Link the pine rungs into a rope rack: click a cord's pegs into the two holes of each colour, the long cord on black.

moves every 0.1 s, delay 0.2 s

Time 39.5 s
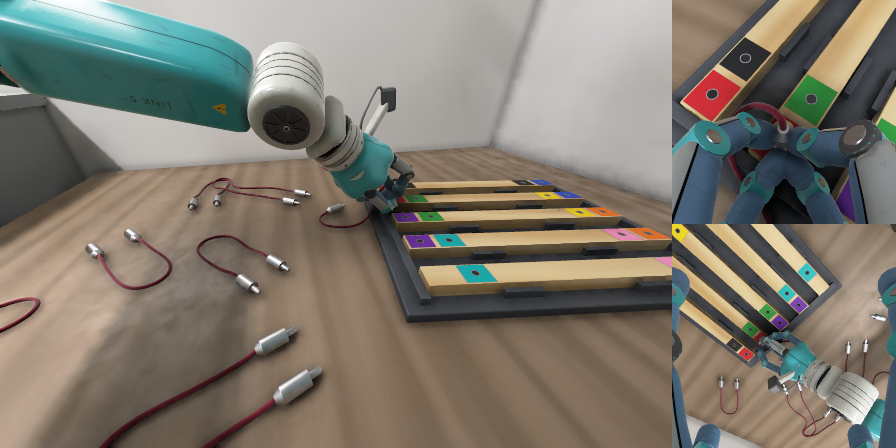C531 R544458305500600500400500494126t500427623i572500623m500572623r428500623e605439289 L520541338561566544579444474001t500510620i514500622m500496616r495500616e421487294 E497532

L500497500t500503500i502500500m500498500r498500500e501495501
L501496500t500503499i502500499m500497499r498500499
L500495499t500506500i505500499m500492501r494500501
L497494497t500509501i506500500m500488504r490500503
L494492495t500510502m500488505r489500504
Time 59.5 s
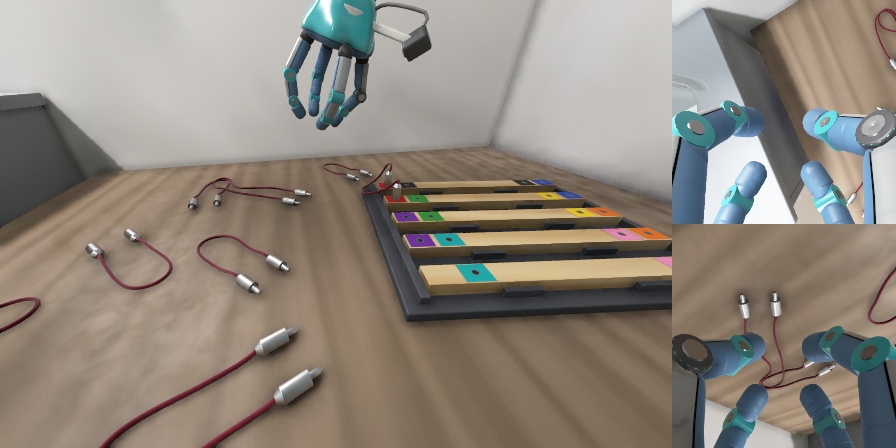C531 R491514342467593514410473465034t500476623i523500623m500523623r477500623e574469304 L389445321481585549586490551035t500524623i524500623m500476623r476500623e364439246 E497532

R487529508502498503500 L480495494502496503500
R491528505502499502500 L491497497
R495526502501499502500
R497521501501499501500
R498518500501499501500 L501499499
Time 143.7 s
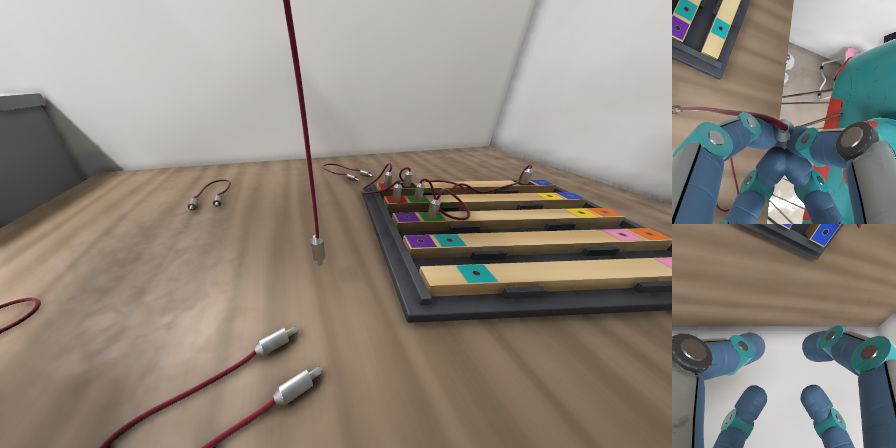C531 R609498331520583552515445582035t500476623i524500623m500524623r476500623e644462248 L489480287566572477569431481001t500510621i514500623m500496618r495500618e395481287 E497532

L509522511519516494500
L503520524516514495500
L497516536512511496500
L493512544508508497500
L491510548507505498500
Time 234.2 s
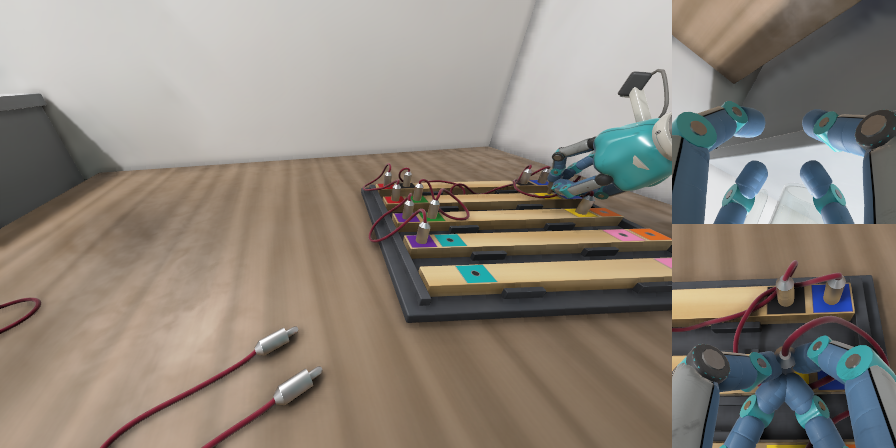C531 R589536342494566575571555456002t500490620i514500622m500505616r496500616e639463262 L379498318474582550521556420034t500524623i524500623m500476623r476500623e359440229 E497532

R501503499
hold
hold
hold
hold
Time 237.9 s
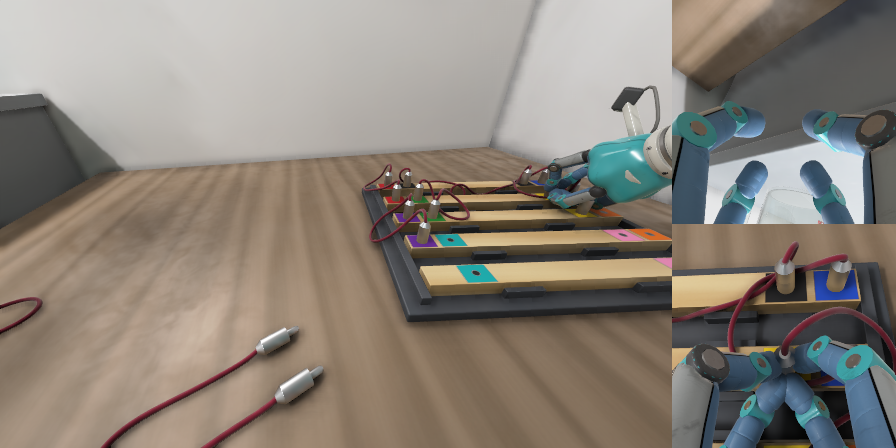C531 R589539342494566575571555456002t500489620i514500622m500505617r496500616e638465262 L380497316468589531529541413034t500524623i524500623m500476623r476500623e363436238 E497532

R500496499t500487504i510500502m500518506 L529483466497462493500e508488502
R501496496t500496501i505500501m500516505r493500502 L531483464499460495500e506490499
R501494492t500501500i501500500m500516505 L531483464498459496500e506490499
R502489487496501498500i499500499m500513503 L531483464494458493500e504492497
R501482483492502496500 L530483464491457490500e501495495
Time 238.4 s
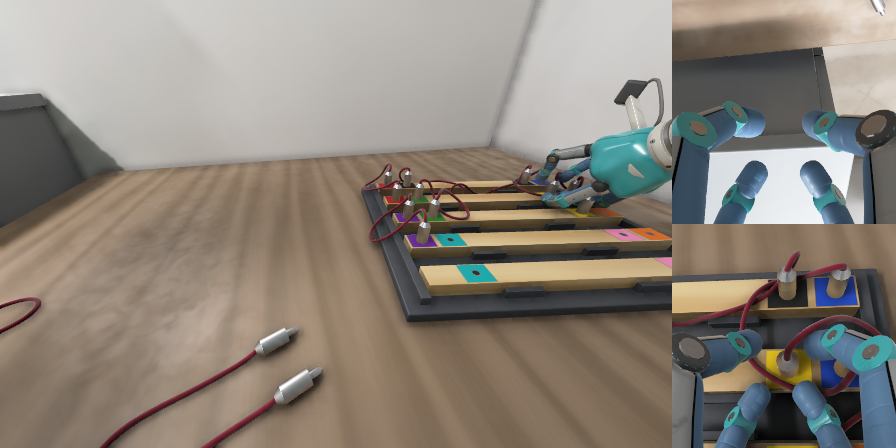C531 R589537341494566575571555457033t500473624i525500624m500520622r478500623e639464262 L395490300470595496580523444034t500524623i524500623m500476623r476500623e369428244 E497532

R499470485491505494500i499500500m500498499r501500500 L529483464487456490500e499497494
R499461491491509493500m500494499 L530483464484457493500e498498493
R499460502489515499500m500493499 L530484464485459497500e498498491
R498463511488521508500m500495499 L529484465488461501500e496498486
R494469517490529516500 L527485468496466507500e496497483
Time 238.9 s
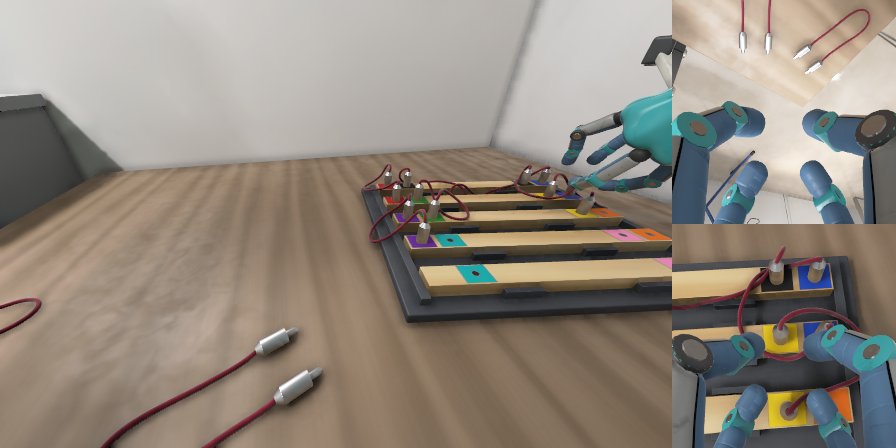C531 R589523334507576564569542442038t500476624i524500623m500528624r476500623e637453261 L414480278503592461597507525034t500524623i524500623m500476623r476500623e369425240 E497532

R490477518493535521500r499500500 L523487472505473513500e497498484
R487483513495537528500e490495514 L517490479516480515500e497499484
R485487506497538532500e496496504 L511493486522487514500e496500486
R484489502500539530500 L506496492515494508500e498500493
R483491501500540526500 L502498497505498503500
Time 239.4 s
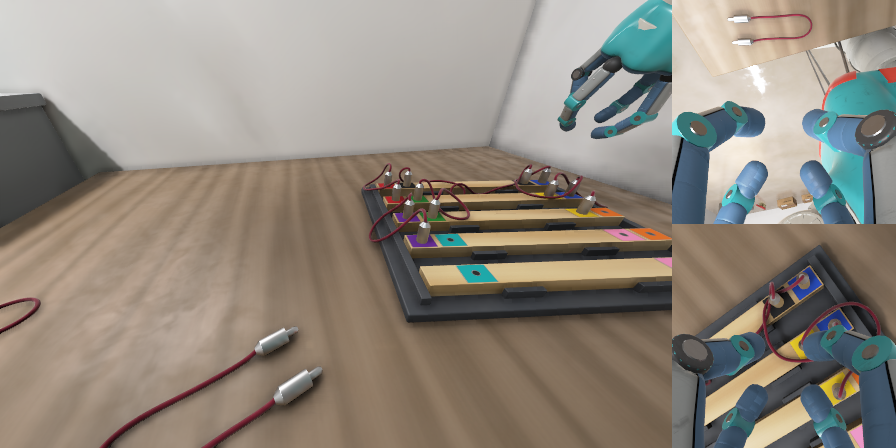C531 R585511341508588547514546412035t500476624i524500623m500524623r476500623e632449267 L426474264507595469571516568034t500524623i524500623m500476623r476500623e368424232 E497532

R482491501499540524500
R483491501498541524500 L499499500500500500500
R483490501495542522500
R483490501491541520500e487496515 L500499499
R483490501489541523500
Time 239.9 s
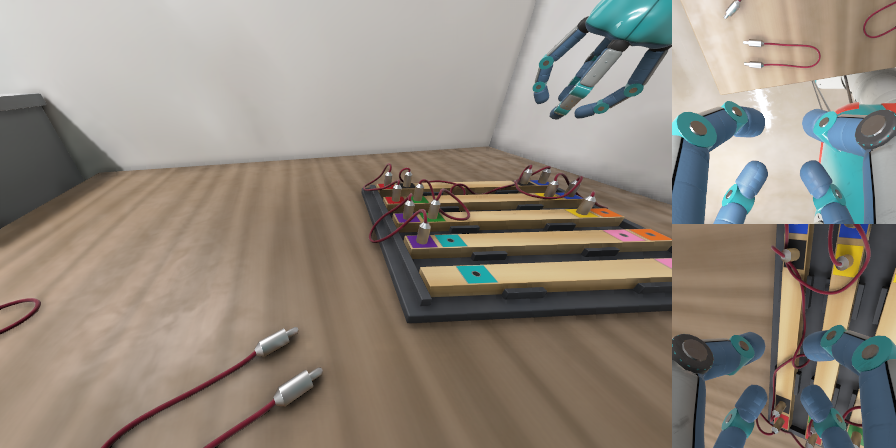C531 R575506343496590544425527439035t500476624i524500623m500524623r476500623e629450272 L427473263501599483566512574034t500524623i524500623m500476623r476500623e367424231 E497532

R484491501491540528500
R485491500497540529500
R485490499500541527500
R483490499497541524500
R482490501492541521500e493496507
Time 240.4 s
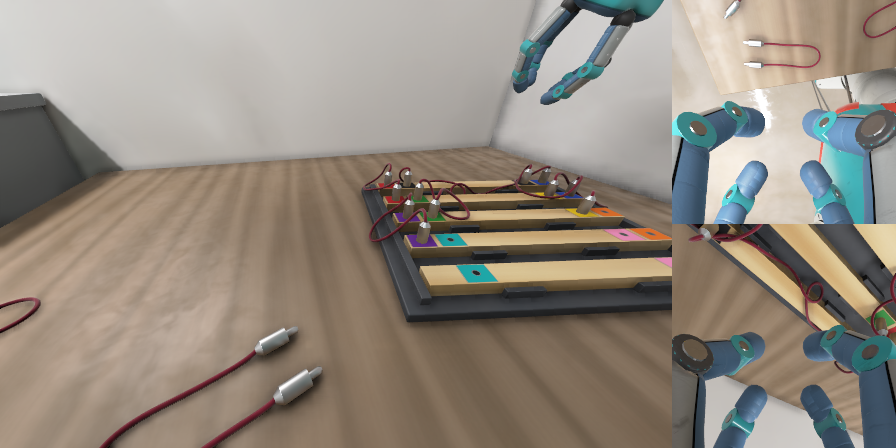C531 R565501343482590539403477508035t500476624i524500623m500524623r476500623e628449273 L427473263501599483567512574034t500524623i524500623m500476623r476500623e367424231 E497532

R482491502486542513500e481492519
R482491502479543505500e467489530
R483491502474539499500e458488534
R486492502472533497500
R491493502477525496500
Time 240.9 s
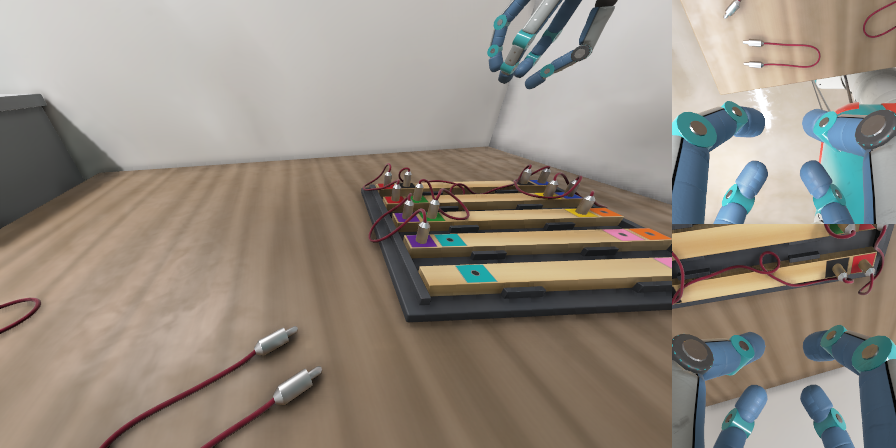C531 R557497344487593533441466573035t500476624i524500623m500524623r476500623e620447281 L427473263501599483567512574034t500524623i524500623m500476623r476500623e367424231 E497532

R495496501484516496500
R497497500492507497500
hold
hold
hold
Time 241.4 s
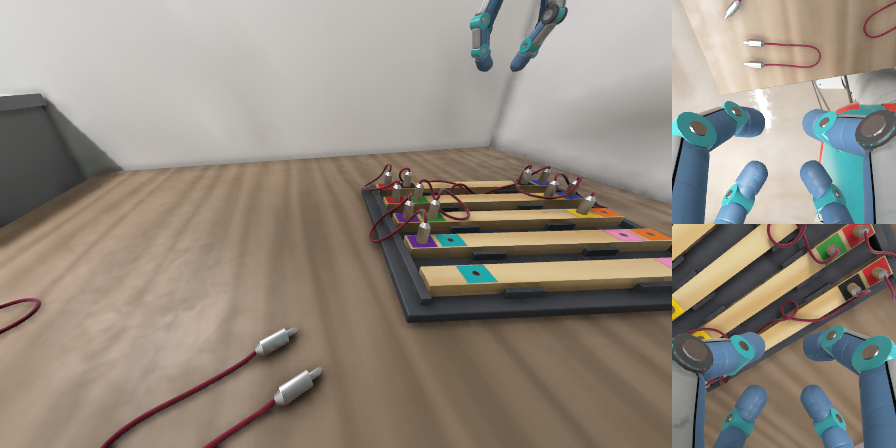C531 R552495344500600500476500597035t500476624i524500623m500524623r476500623e603445292 L427473263501599483567512574034t500524623i524500623m500476623r476500623e367424231 E497532

hold
B500500499
B500500490
B500500473
R501498498 L501499499 B500500455
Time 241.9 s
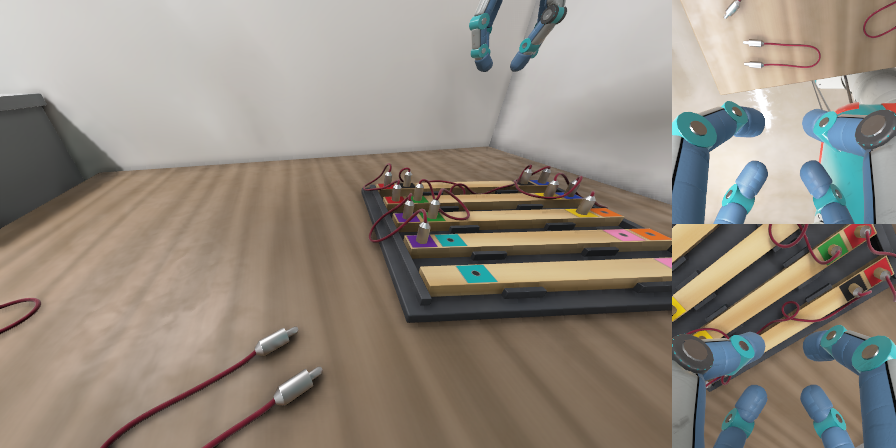C531 R552495344500600500475500597035t500476624i524500623m500524623r476500623e603445292 L427473263501599483567512574034t500524623i524500623m500476623r476500623e367424231 E497532

R502498498 B500498444
L501499501 B500497440
R500500501 B500495441
R500499500500501500500 B500493452
B500491468
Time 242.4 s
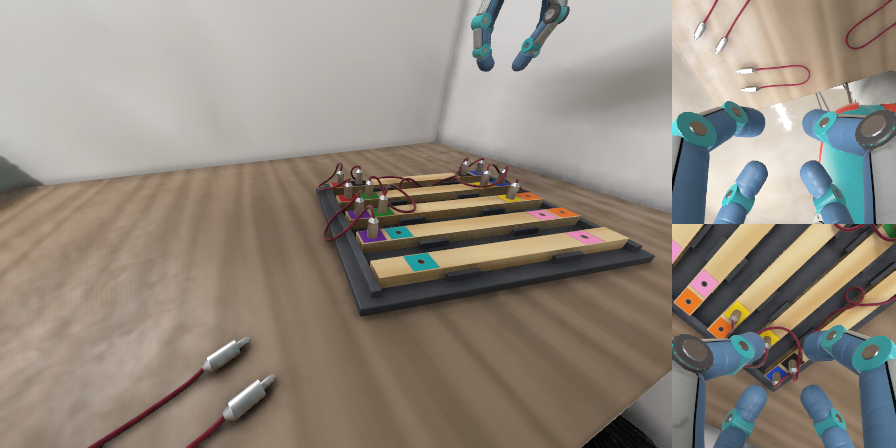C531 R553495344500600500475500597035t500476624i524500623m500524623r476500623e603445292 L427473263501599483567512574034t500524623i524500623m500476623r476500623e368424231 E497532

R499499500500500500500
R498498499 L499499498 B494489502
B484488516
B473490516
B463492519
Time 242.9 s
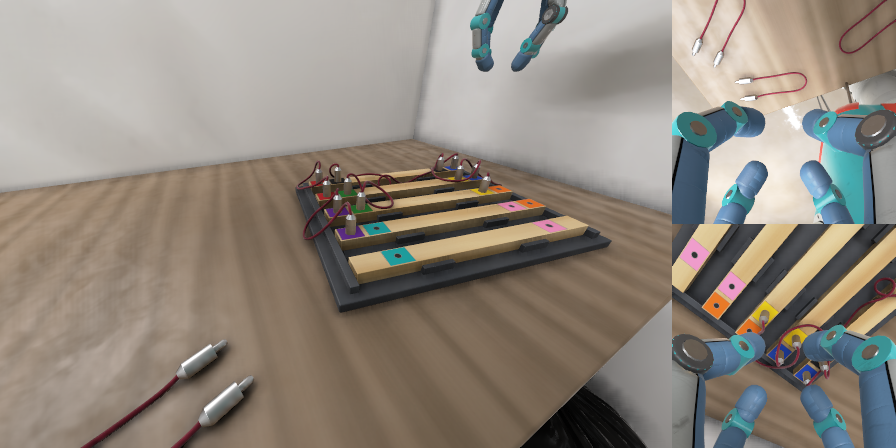C532 R552496344500600500476500597035t500476624i524500623m500524623r476500623e604444291 L427473263501598482567512574034t500524623i524500623m500476623r476500623e368423233 E497532

L501498498 B454494527
R499499499 B447496537
L499498497 B442498546
B439499556
R500498500 L500499499 B439500562
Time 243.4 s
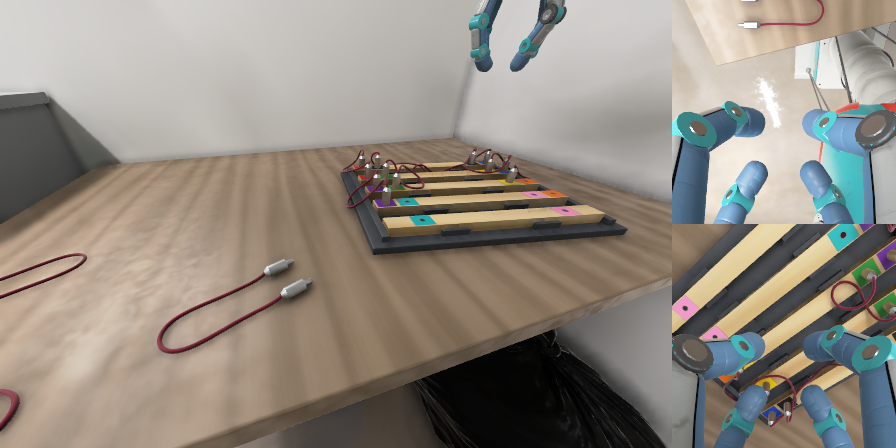C531 R552495344500600500476500597035t500476624i524500623m500524623r476500623e604445294 L427473263501598483567512574034t500524623i524500623m500476623r476500623e368424237 E497532

R499500501500499500500 B440501568
L500499499 B445502566
R501499501 B451504564
B460504559
B471505551
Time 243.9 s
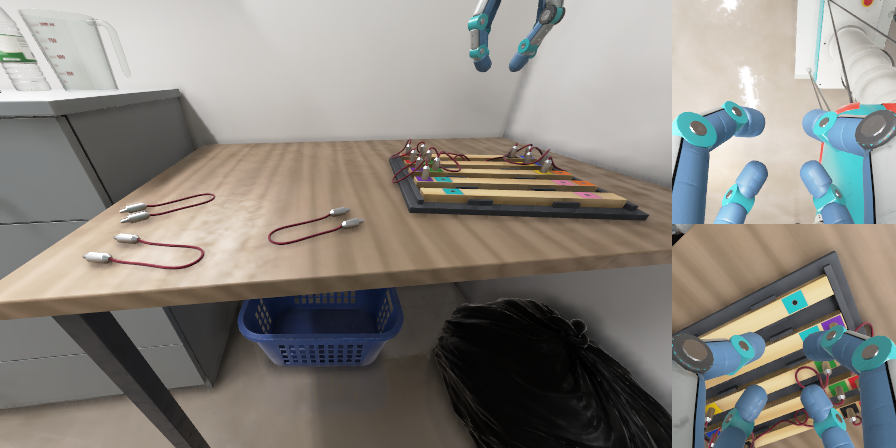C531 R552495344500600500475500597035t500476624i524500623m500524623r476500623e603445293 L427473263501599483567512574034t500524623i524500623m500476623r476500623e367424231 E497532

B482506543
hold
R501500501
L500499502
R503499498 L502498500
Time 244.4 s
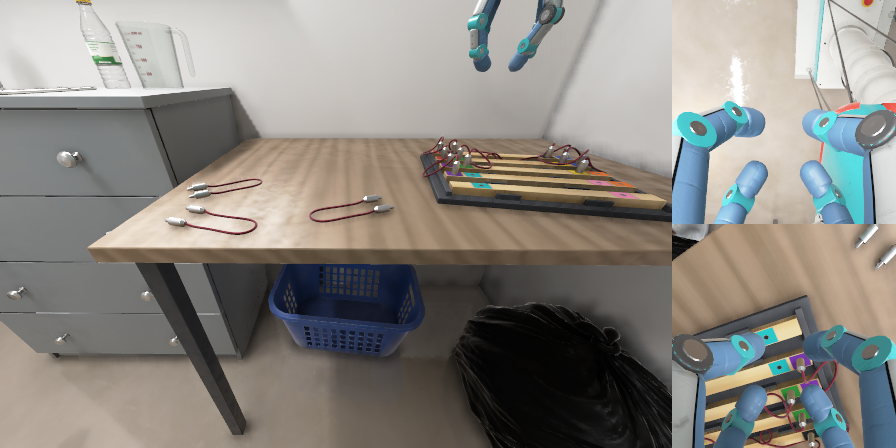C531 R552495344500600500475500597035t500476624i524500623m500524623r476500623e603445292 L427473263501599483567512574034t500524623i524500623m500476623r476500623e367424230 E497532

R501497496 L501498497
hold
hold
hold
hold
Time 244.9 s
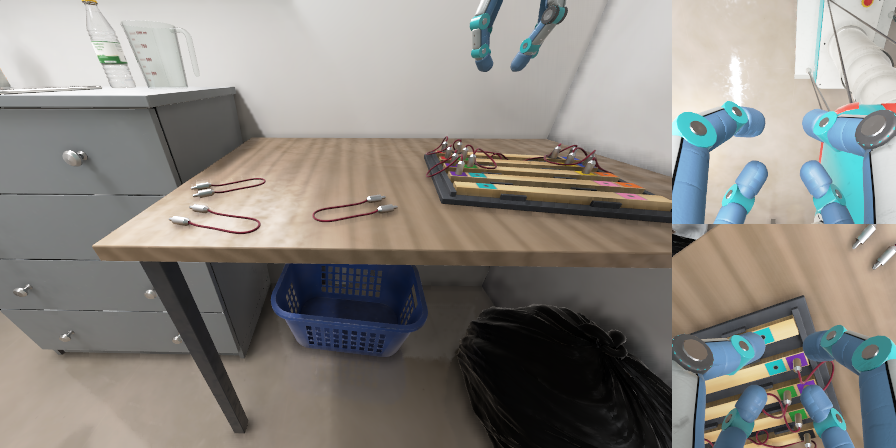C531 R552495344500600500475500597035t500476624i524500623m500524623r476500623e603445292 L427473263501599483567512574034t500524623i524500623m500476623r476500623e367424231 E497532

hold
B500500500 E497499
E481495
E462490
E452488
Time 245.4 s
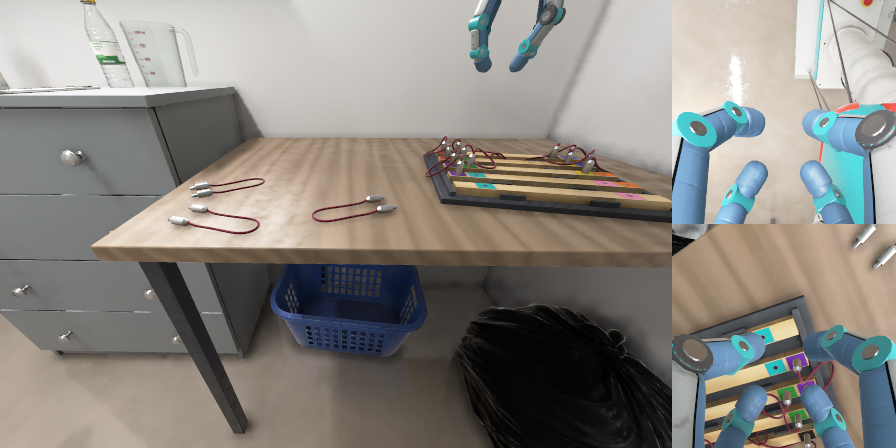C531 R551495344500600500474500597035t500476624i524500623m500524623r476500623e603445293 L427473263501599483566512574034t500524623i524500623m500476623r476500623e367424230 E497531

E462490
hold
hold
hold
hold
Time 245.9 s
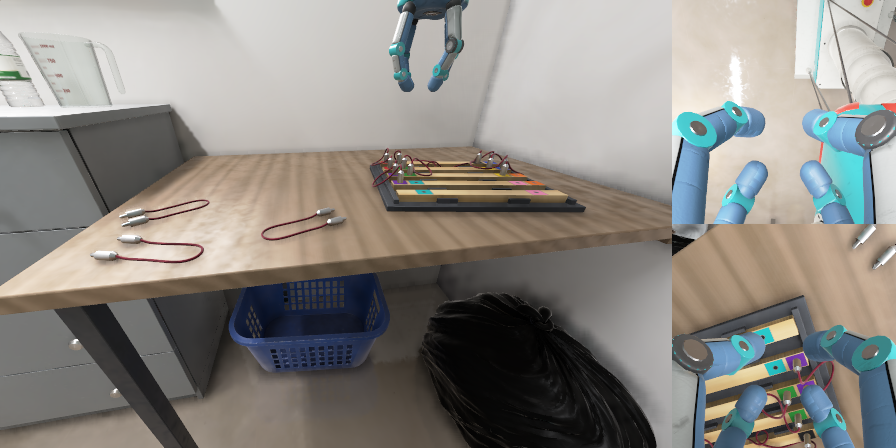C528 R529496352500600500457500590035t500476624i524500623m500524623r476500623e589446311 L422474248504599483551512585034t500524623i524500623m500476623r476500623e369425205 E486529

hold
hold
R494502497502502498500
R486506493505505495500
R474512488509509490500
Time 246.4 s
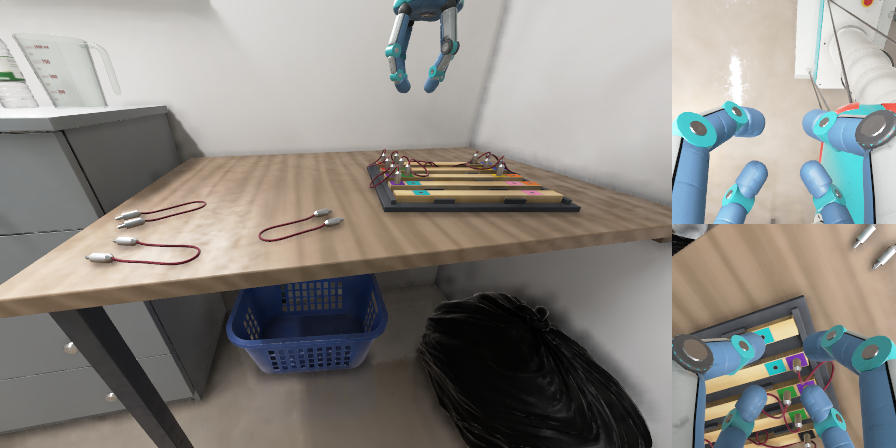C528 R528497351501600501458499591035t500476624i524500623m500524623r476500623e588446311 L422474248504599483551512585034t500524623i524500623m500476623r476500623e369425204 E486529

R463517484513512487500
R452523479518515484500
R447526477521517483500e422500500
R447528477523517485500e415505492
R450530479523515487500e418517486
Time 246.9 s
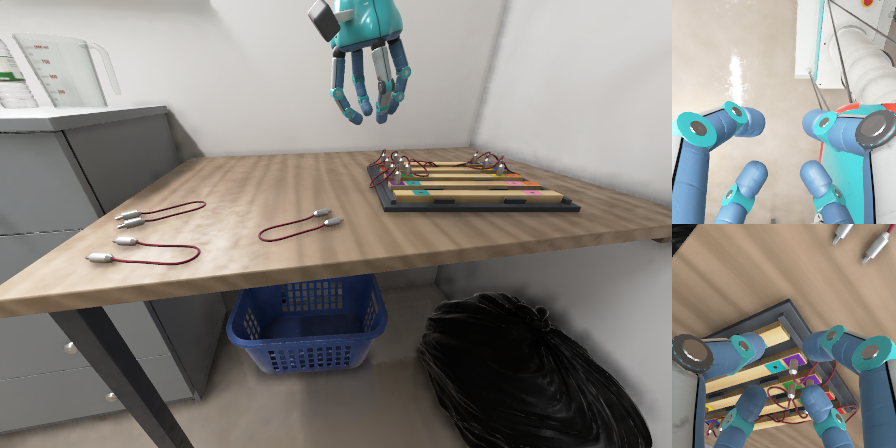C528 R507508343529593524478482596035t500476624i524500623m500524623r476500623e560445313 L422474248504599483551512585034t500524623i524500623m500476623r476500623e370425204 E486529

R462533484520512489500e433528484
R474538489516509492500e447533484
R487540495511506495500e467530488
R497536499507503497500
R501527500504501499500
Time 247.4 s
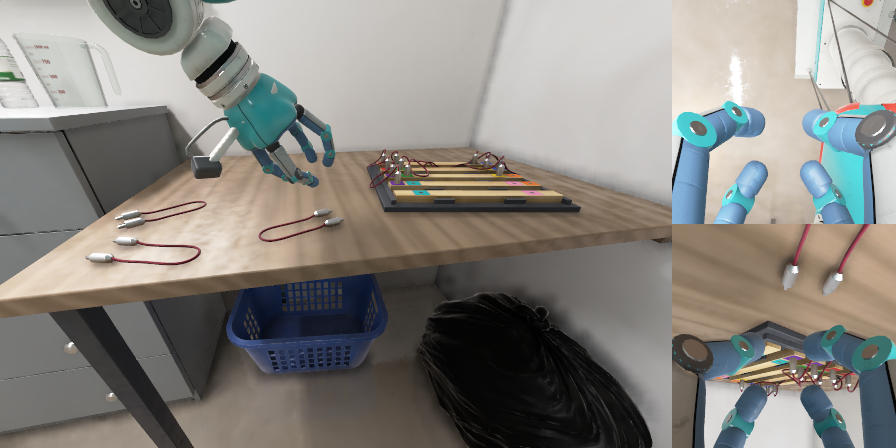C528 R489527336552573544492453588035t500476624i524500623m500524623r476500623e527459306 L422475248504599483551512585034t500524623i524500623m500476623r476500623e370425204 E486529

R502517500502500500500
R501507500
R501501500500500500500
hold
hold
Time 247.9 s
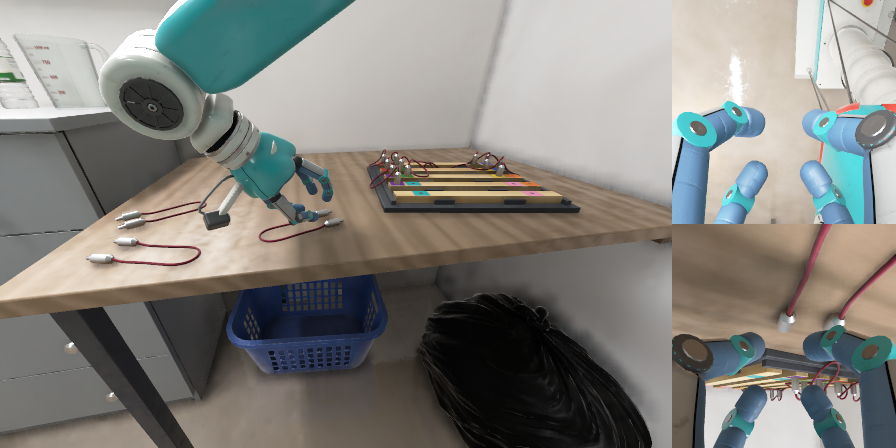C528 R490536337554571546492450586035t500476624i524500623m500524623r476500623e525465305 L422475248504599483551512585034t500524623i524500623m500476623r476500623e370425204 E486529

R503502502
R507506506
R511511511
R514515513
R513515512
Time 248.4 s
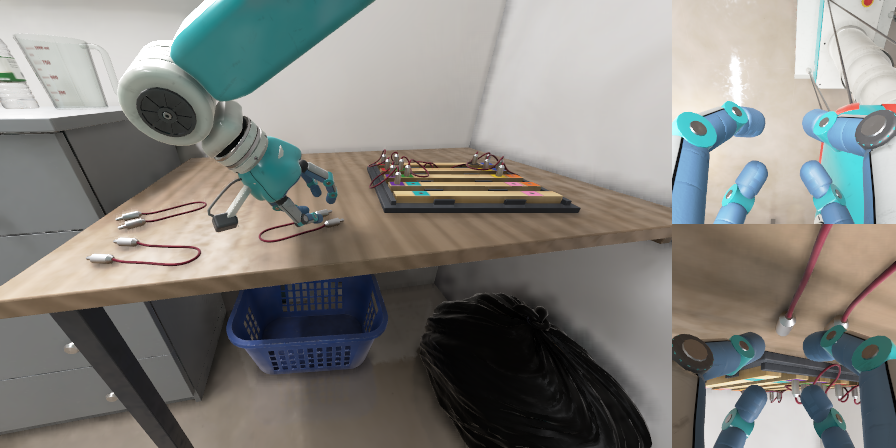C528 R492538339554571546492450586035t500476624i524500623m500524623r476500623e526466306 L422475248504599483551512585034t500524623i524500623m500476623r476500623e370425204 E486529

R510512509
R506507505
R504504503
hold
Rt500499500
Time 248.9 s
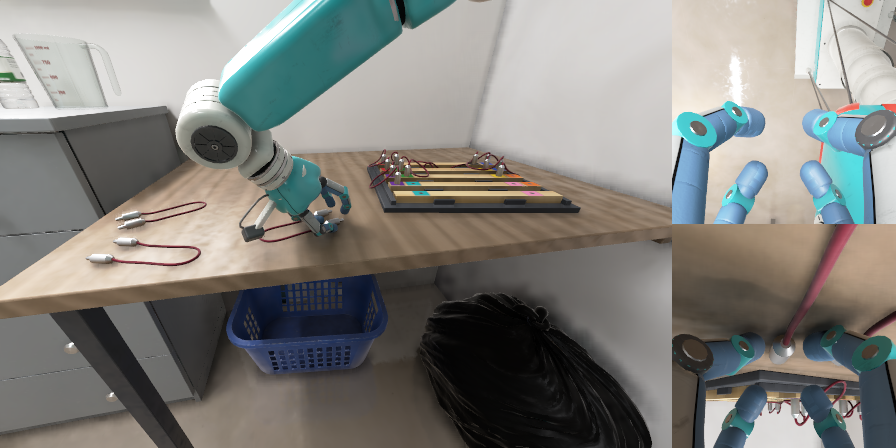C528 R497545344554571546492450586034t500476623i524500623m500524623r476500623e529470308 L422475248504599483551512585034t500524623i524500623m500476623r476500623e370425204 E486529

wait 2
R500501499t500508500i492500500m500491500r509500500
R500502499t500511500i488500500m500488500r513500500
R500502499t500511500i488500500m500487500r513500500
R500501499t500506497i490500495m500489495r511500495
R501502499t500518487i472500479m500474480r526500480
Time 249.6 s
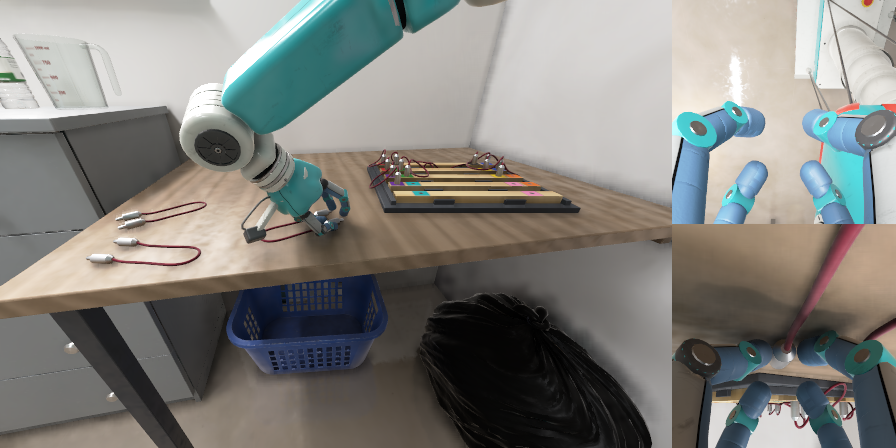C528 R497546345554571546492450586021t500483623i518500623m500518624r482500624e529471308 L422475248504599483551512585034t500524623i524500623m500476623r476500623e370425204 E486529

R501503499t500530473i460500458m500465461r535500461
Rt500532469i458500452m500467459r534500459
R500501499t500531471i459500454m500469464r532500463
Rt500529473m500469465
Rt500528474r531500464
